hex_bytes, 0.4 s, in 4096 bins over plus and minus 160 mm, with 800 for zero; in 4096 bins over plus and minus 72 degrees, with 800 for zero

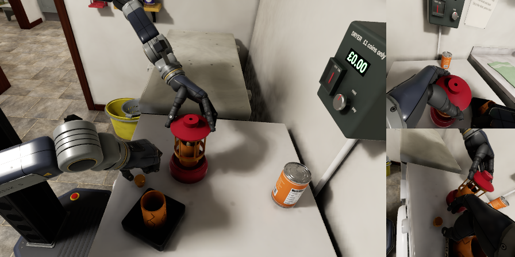R -114 475 371, -4 99 10, 70 -4 71, 44, tips 15 17 125, 24 76 125, 6 77 125, -10 40 66, -21 39 60. L 12 386 450, -7 66 -75, -100 0 9, 96, tips 14 11 123, 20 -105 124, 4 -95 126, -12 -93 122, -27 -93 108. Base. Camera 556, 3 66 75, 100 -5 0

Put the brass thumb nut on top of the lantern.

8847ED89785077175B8928008008008008008008008008008008008008008008007F880580180080080029280F7F67FD800800800800800800800800800800800800800800800
